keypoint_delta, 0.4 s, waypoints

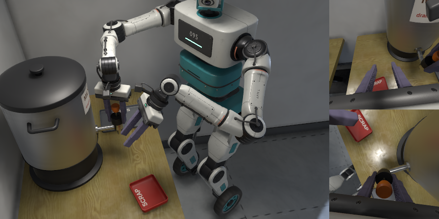R -205 887 964, 0 100 0, -98 0 22, 48. L -147 826 798, -61 77 -17, -27 0 96, 48. Base. Camera 1837, -1 66 75, 100 1 0

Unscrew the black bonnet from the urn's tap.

R500500500495500567505500433 L500500500 B500500500
